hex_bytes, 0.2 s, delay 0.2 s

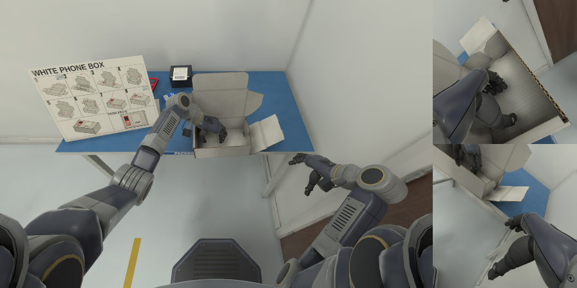R 289 567 258, -17 99 0, -21 -3 98, 96, tips 15 -10 124, 21 104 125, 4 104 125, -13 105 121, -28 102 103. L -16 628 459, 0 100 1, -100 0 -5, 55, tips 14 -12 124, 21 -82 125, 4 -82 125, -13 -82 121, -28 -84 109. Base. Head 0 55. Camera 1445, 0 82 57, 100 0 0

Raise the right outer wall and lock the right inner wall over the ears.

7CC98480771A8A08A41E58018728137FF7CA8148007D780D8017C38008087D881980080080080080080066D800800800800800800800800800800800800800800800800800800800800
